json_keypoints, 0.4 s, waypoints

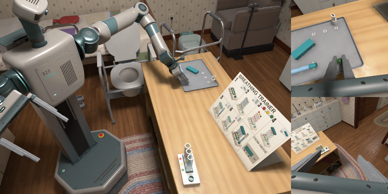R 483 -263 1251, 74 27 -62, 12 -95 -28, 128. L 446 680 793, 43 37 -82, 65 -76 0, 18. Base. Camera 975 -360 1780, -48 53 -70, 79 61 -7
{"right": {"points": [394.3, -295.9, 1325.4, 474.2, -192.9, 1271.9, 491.5, -333.9, 1230.7]}, "left": {"points": [394.4, 636.1, 892.1, 458.3, 666.1, 793.3, 433.9, 694.7, 793.3]}, "base": [0.0, 0.0, 0.000]}

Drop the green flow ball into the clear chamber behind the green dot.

{"right": {"points": [394.2, -296.1, 1325.5, 474.1, -193.0, 1272.1, 491.3, -334.0, 1230.6]}, "left": {"points": [395.8, 633.7, 927.7, 459.2, 664.4, 829.0, 436.0, 691.6, 829.0]}, "base": [0.1, -0.2, -0.001]}
